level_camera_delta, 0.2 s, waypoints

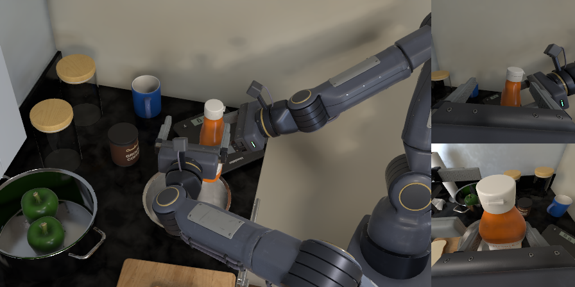R 18 913 900, -86 50 13, 15 0 99, 80. L -13 839 857, 15 3 99, 99 1 -15, 110. Camera 1142, 2 72 69, 100 -3 0

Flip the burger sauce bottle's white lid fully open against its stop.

R500499500500500500494 L501503524500500501500
